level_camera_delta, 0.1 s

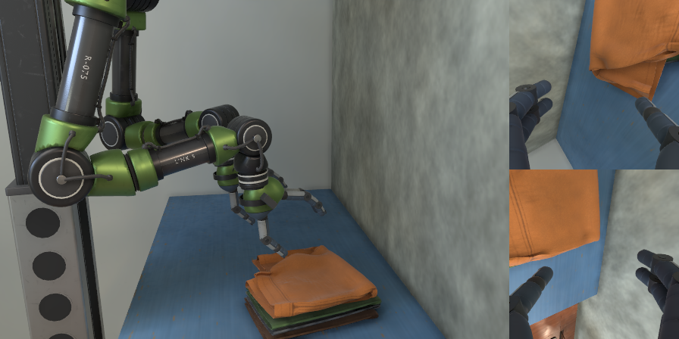R 83 375 960, 66 72 22, 67 -70 26, 99, tips 0 -59 146, 12 58 147, -12 58 147. L 14 375 1163, 66 71 22, -67 70 -26, 99, tips 0 59 146, 12 -58 147, -12 -58 147. Base. Camera 1408, -1 24 97, 100 3 0

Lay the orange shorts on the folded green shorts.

R479494493501500497501t500500500i500500500m500500500 L478494493500500498501t500500500i500500500m500500500
